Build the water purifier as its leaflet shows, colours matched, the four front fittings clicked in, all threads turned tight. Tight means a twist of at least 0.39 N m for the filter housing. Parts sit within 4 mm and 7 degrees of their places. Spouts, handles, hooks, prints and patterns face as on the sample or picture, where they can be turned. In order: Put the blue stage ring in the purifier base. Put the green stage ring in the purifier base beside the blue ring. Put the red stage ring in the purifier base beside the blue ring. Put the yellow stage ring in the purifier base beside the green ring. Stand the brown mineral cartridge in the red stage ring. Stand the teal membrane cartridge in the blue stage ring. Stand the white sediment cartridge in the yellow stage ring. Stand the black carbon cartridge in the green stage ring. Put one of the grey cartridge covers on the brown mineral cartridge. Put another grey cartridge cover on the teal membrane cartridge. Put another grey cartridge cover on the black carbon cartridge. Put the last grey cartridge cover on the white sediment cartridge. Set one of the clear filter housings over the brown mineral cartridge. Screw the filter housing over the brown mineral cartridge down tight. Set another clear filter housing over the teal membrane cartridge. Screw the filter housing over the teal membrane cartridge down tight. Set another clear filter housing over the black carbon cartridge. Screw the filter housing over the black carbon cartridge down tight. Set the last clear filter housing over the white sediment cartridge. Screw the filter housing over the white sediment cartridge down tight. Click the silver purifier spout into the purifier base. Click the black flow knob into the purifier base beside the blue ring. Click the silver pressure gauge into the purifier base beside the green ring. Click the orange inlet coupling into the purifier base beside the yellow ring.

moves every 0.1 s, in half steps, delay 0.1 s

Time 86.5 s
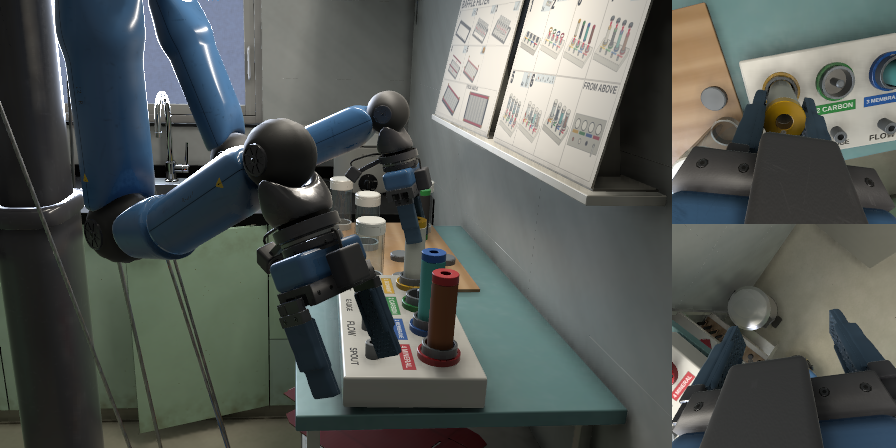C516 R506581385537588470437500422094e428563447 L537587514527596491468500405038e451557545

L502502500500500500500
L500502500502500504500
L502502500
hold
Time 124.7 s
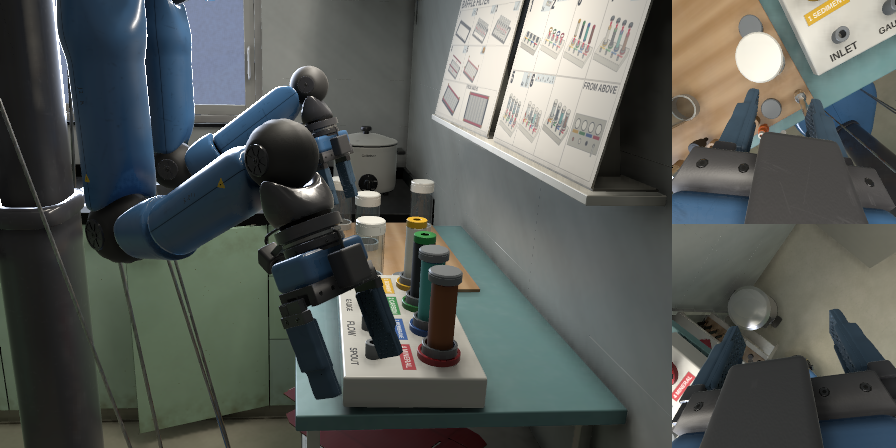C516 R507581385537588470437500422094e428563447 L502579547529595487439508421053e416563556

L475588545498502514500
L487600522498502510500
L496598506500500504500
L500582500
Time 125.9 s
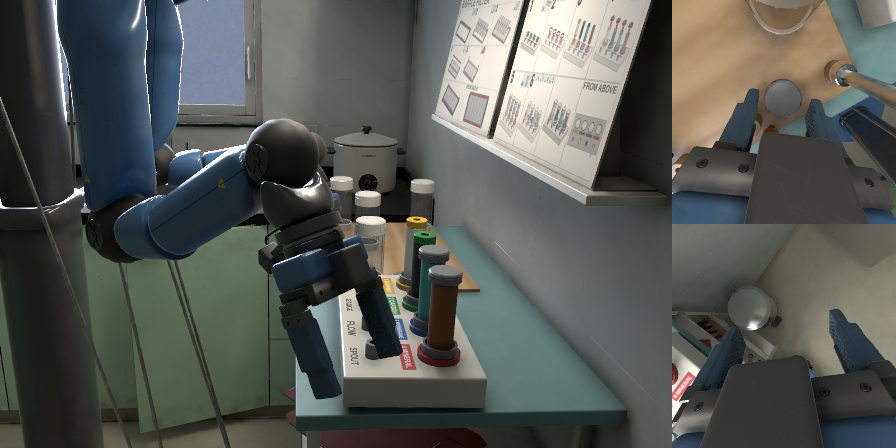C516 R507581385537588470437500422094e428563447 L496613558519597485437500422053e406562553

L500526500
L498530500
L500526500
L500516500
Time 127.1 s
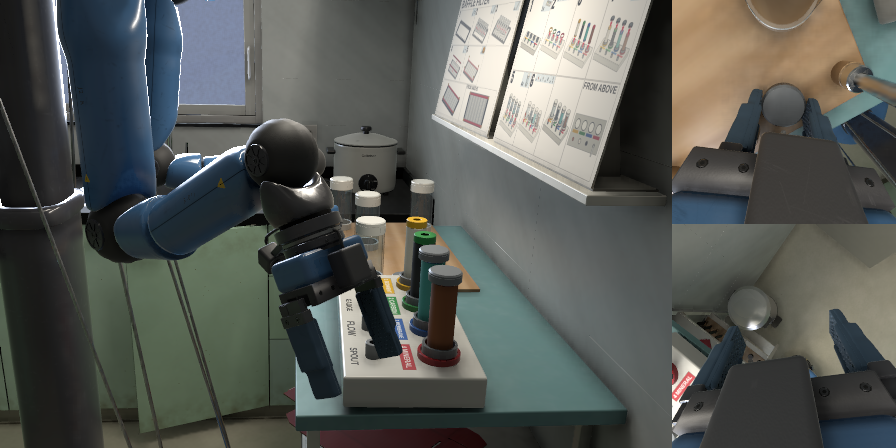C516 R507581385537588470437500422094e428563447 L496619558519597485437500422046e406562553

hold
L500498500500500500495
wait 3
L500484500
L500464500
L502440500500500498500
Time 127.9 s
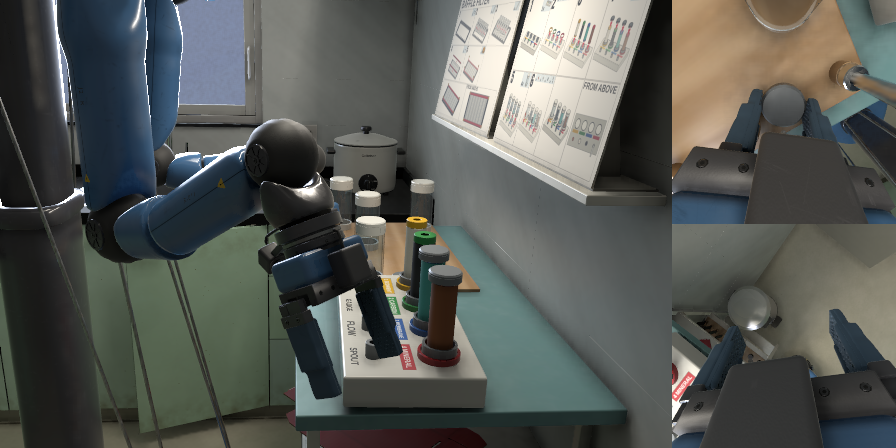C516 R507581385537588470437500422094e428563447 L496617558519597485437500422046e406562553

L502420500500500496500
L500404500
L502396498
L510398486500498496500
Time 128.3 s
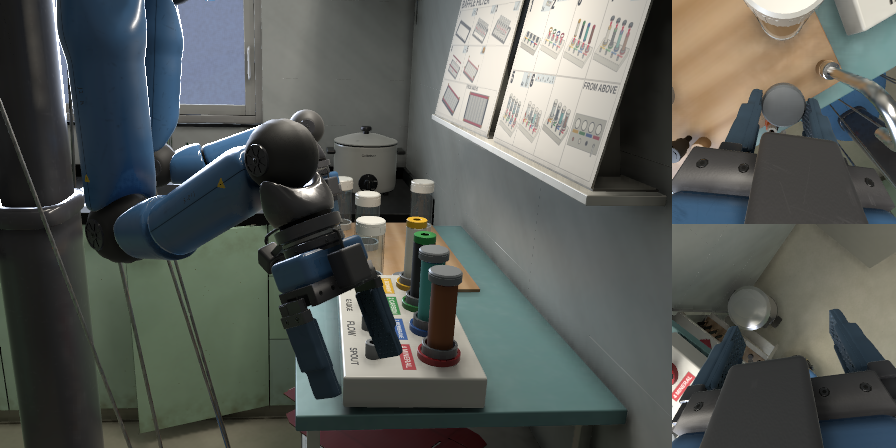C516 R507581385537588470437500422094e428563447 L496598558521597485437502422046e407562553

L521408469500496492500
L539434445500496492500
L552458423498494492500
L558472410496494496500
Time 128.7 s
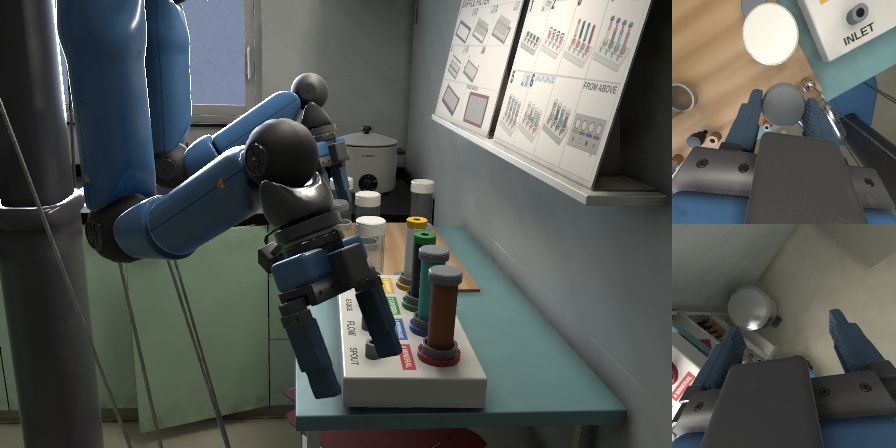C516 R507581385537588470437500422094e428563447 L502581549526595486440505420046e415563555

L558476408496494498500
L558476408496494500500
L558476408494494500500
L558476408496494500500
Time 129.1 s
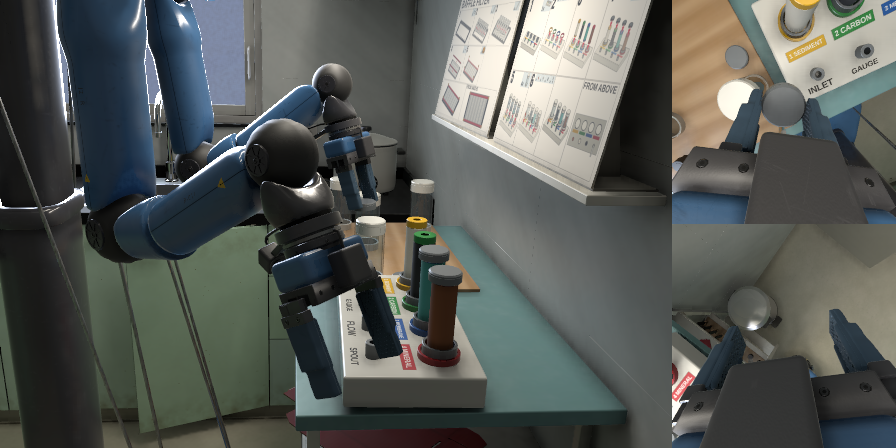C516 R507581385537588470437500422094e428563447 L515575529528595485444504417046e430562553

L556476411496494500500
L556476411496494500500
L556478413498494500500
L554480415500494504500
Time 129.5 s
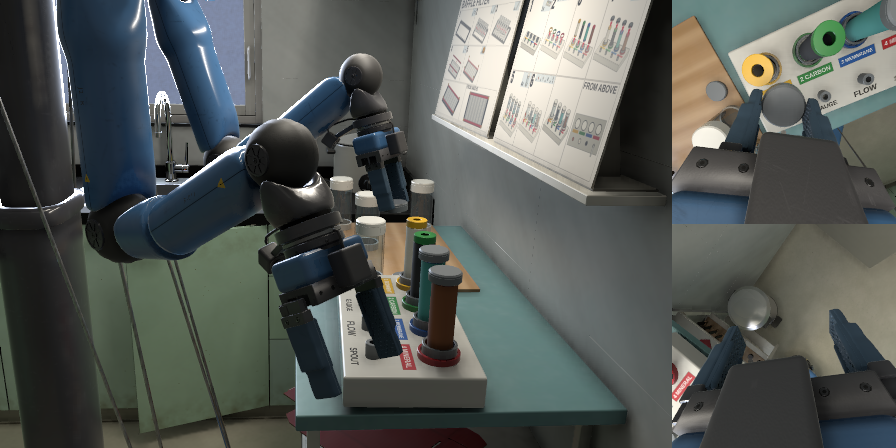C516 R507581385537588470437500422094e428563447 L527570508528595485448501415046e447558545

L548486421500496508500
L534504441502496508500
L521524465502496506500
L510528486502498504500
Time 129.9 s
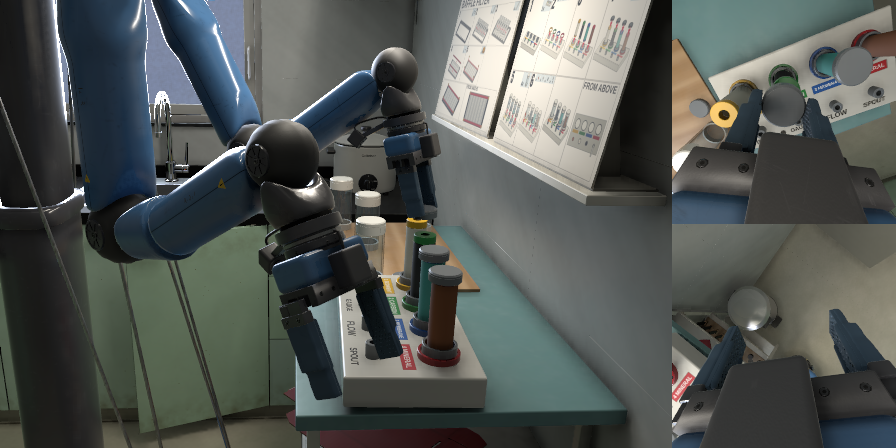C516 R507581385537588470437500422094e428563447 L537570493523596487451500413046e460551534

L500520498502500504500
L498510502
hold
hold
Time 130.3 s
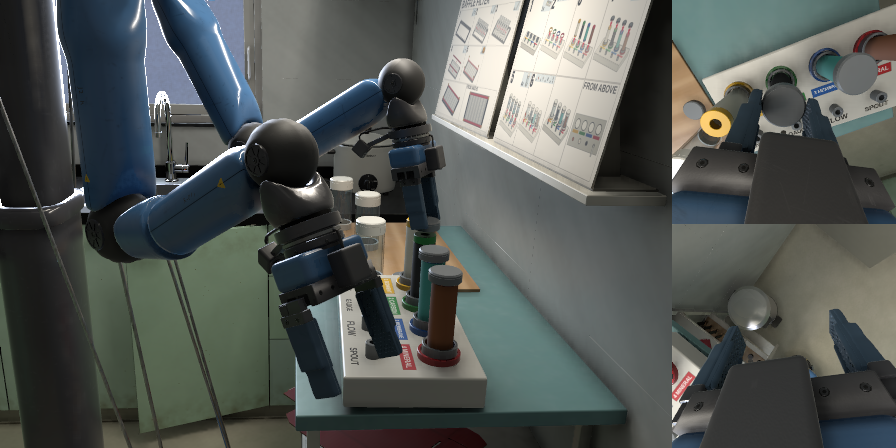C516 R507581385537588470437500422094e428563447 L537573492521597488452500412046e461550533

hold
L500502500
L498506502
L498510502
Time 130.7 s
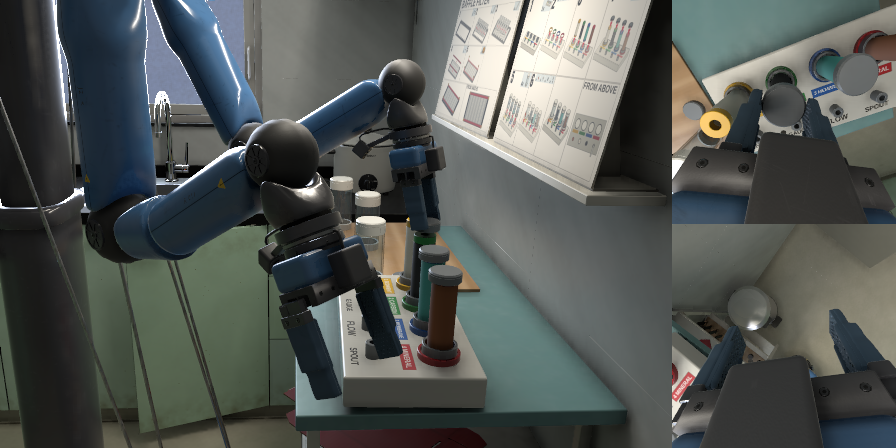C516 R507581385537588470437500422094e428563447 L537574492521597488452500412046e461550533

L498510500
L500508500
L500506500
L500508500
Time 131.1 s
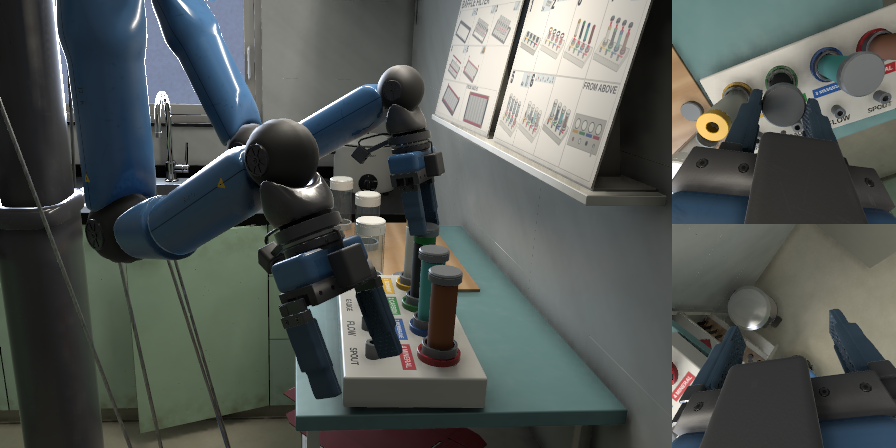C516 R507581385537588470437500422094e428563447 L537576492521597488452500412046e460551534

L500508500
L500508500
L500508500
L498506500
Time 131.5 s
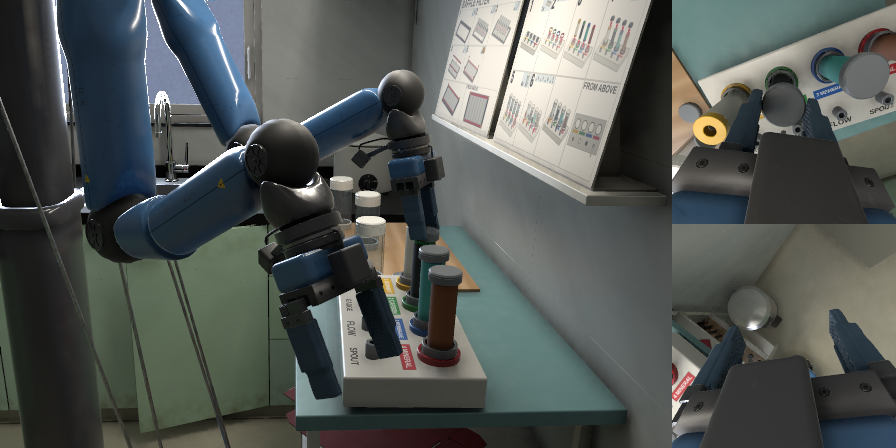C516 R507581385537588470437500422094e428563447 L537578492521597488452500412046e460551534

L498504500
hold
hold
L500500500500500500510
L500500500500500500507
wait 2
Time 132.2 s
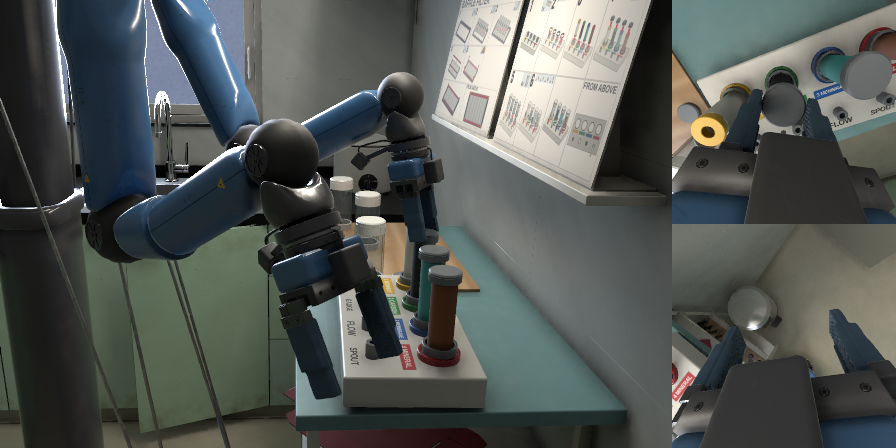C516 R507581385537588470437500422094e428563447 L537579492521597488452500412046e459551534

hold
hold
hold
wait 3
L500484502500498502500
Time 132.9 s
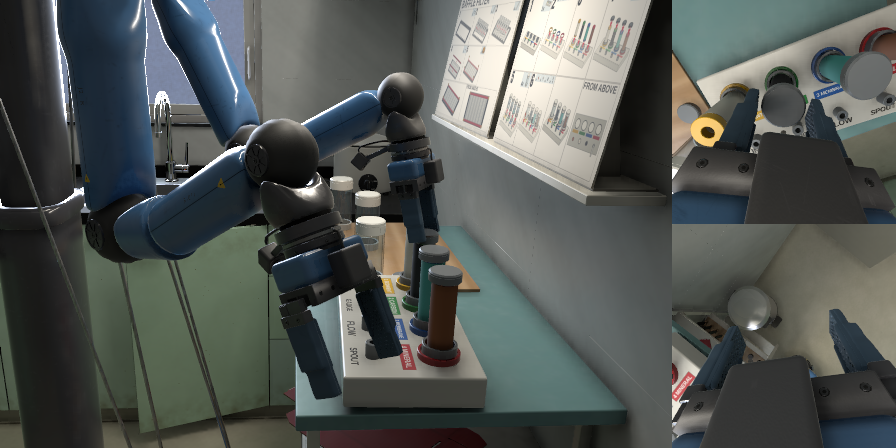C516 R507581385537588470437500422094e428563447 L537579492521597488452500412053e459551534

L500468504500494502500
L502458512498486498500
L503458526496480492500
L503468552494474492500
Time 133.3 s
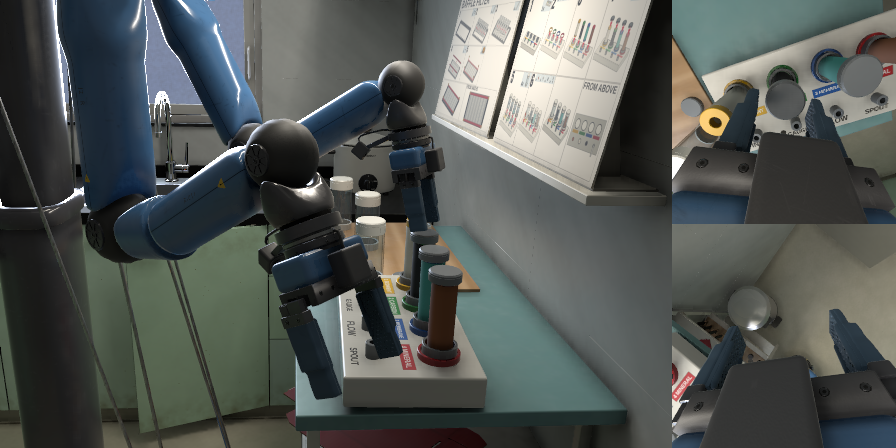C516 R507581385537588470437500422094e428563447 L537573494522597489457499410053e461550534

L504482576494468496500
L504500588494466500500
L504514590494464502500
L502522590496464506500
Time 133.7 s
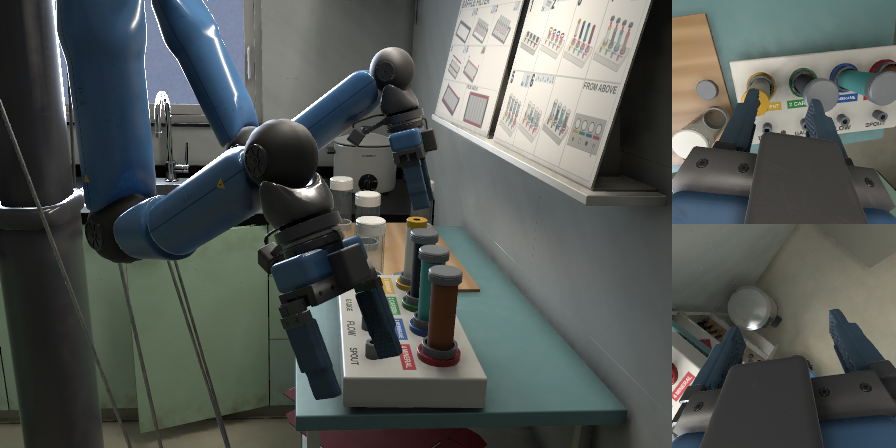C516 R507581385537588470437500422094e428563447 L538569508528596490478496402053e458553540

L502524588496466506500
L502524586494466508500
L502526584494466510500
L500532580494468512500
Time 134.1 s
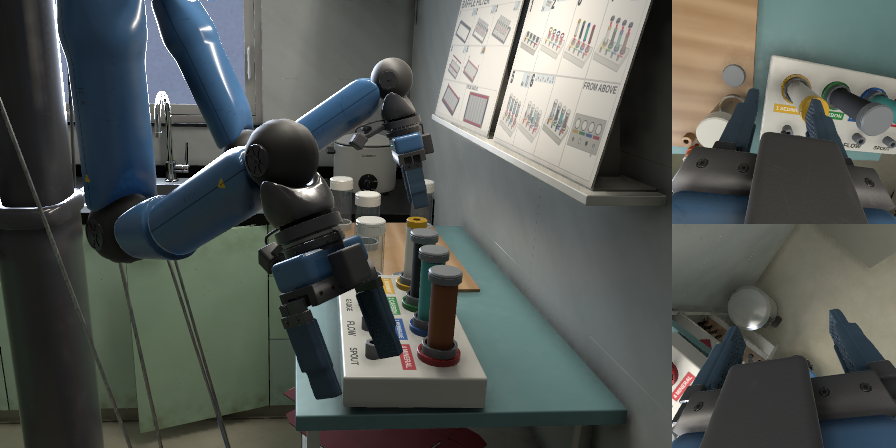C516 R507581385537588470437500422094e428563447 L539574528525597493506491401053e456555548

L498540572494470514500
L498548558492472518500
L497552544493474522500
L495556526493476524500
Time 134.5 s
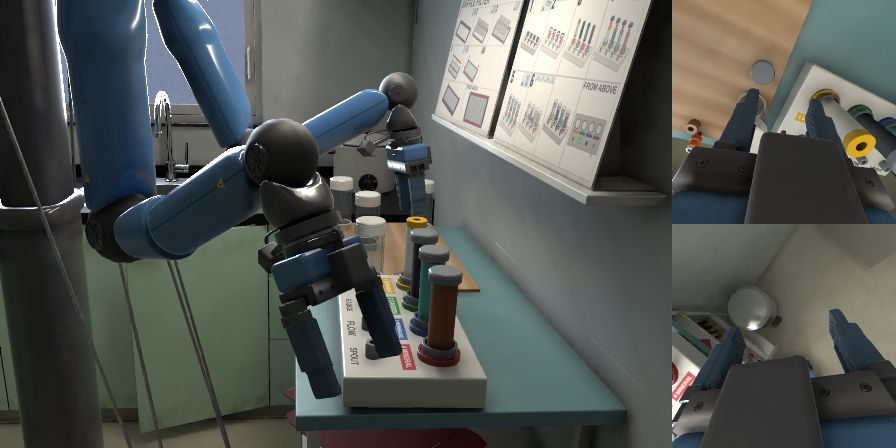C516 R507581385537588470437500422094e428563447 L539583544515599493530488405053e456556553

L494558512493478526500
L494558504491478526500
L494558498491476524500
L494558496491476524500
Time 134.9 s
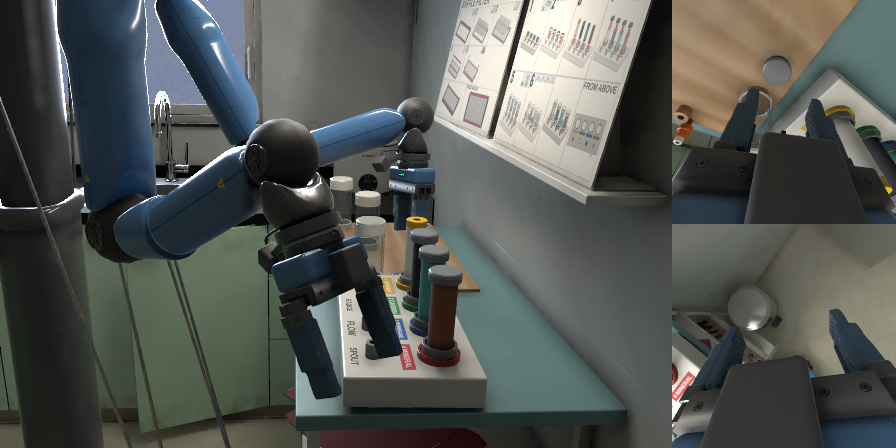C516 R507581385537588470437500422094e428563447 L538596548497599487548490413053e461553555

L494556498491478524500
L496546498493484524500
L494534498497490522500
L496526500498494514500
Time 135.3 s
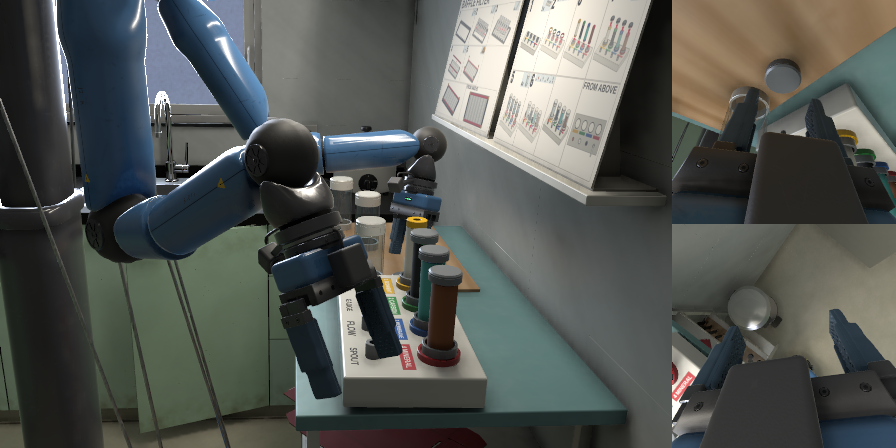C516 R507581385537588470437500422094e428563447 L536608547481596479563496423053e468549557

L498518500498496508500
L498508500
hold
hold
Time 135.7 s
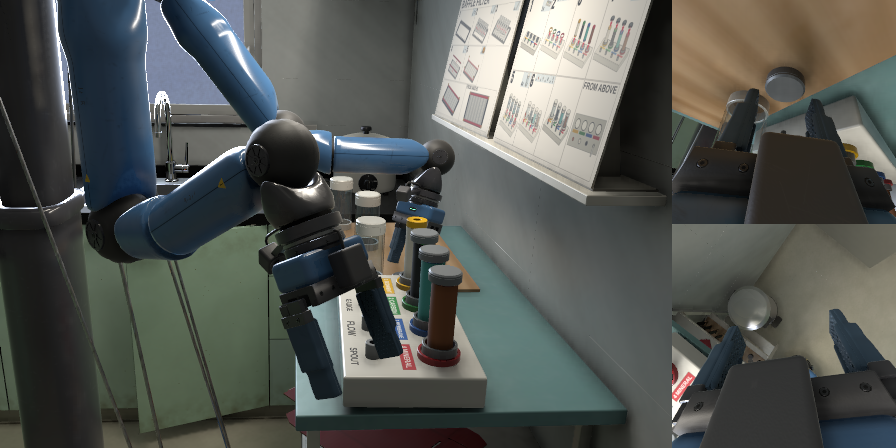C516 R507581385537588470437500422094e428563447 L536612547474594477566500425053e472547558

hold
hold
hold
L500500498
L500502498
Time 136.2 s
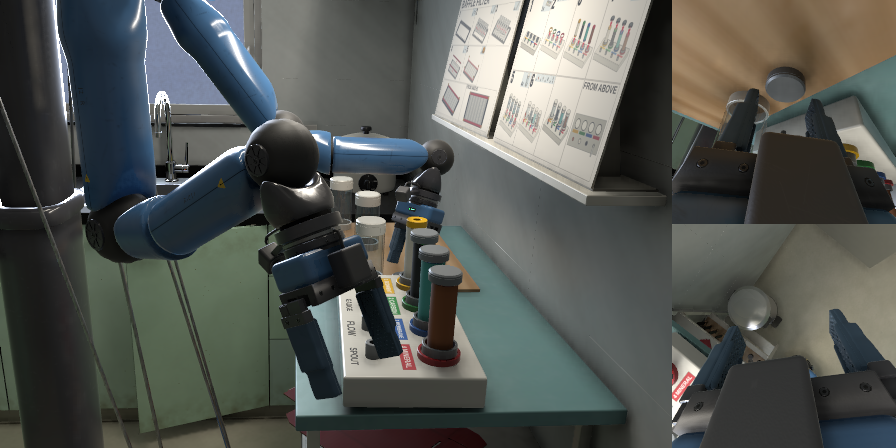C516 R507581385537588470437500422094e428563447 L536613547474594477566500425053e472547558

hold
hold
hold
L500512500
L500524500
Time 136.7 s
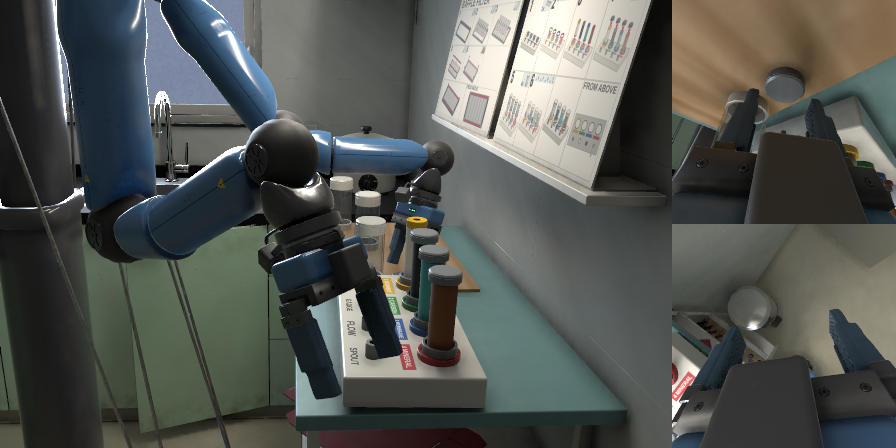C516 R507581385537588470437500422094e428563447 L536613547474594477566500425053e472547557

L500528502
L500526502
L500516500
hold
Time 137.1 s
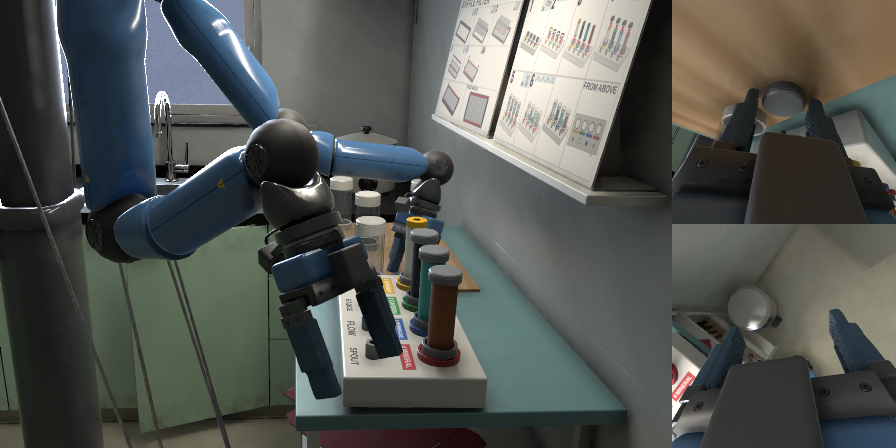C516 R507581385537588470437500422094e428563447 L536619547474594477566500425053e473546558

hold
L500498500500500500489
hold
hold
hold
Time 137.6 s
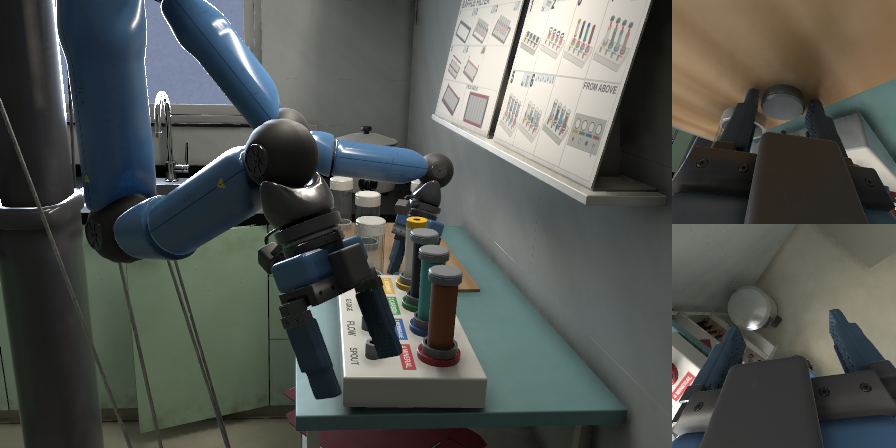C516 R507581385537588470437500422094e428563447 L536619547474594477566500425051e473546558

hold
hold
L500500500500500500495
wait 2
L500486500
L500468500
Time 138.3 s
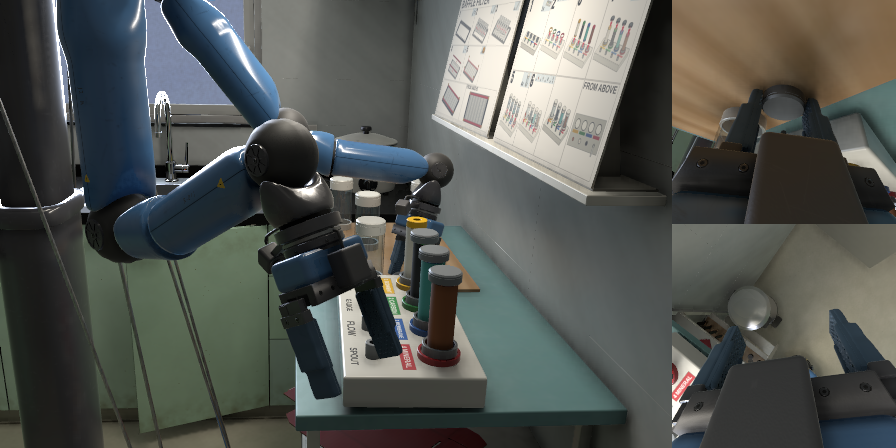C516 R507581385537588470437500422094e428563447 L536619547474594477566500425046e473545558

L500450500500492496500
L502438498500484492500
L502434498500478488500
L504434498500472486500
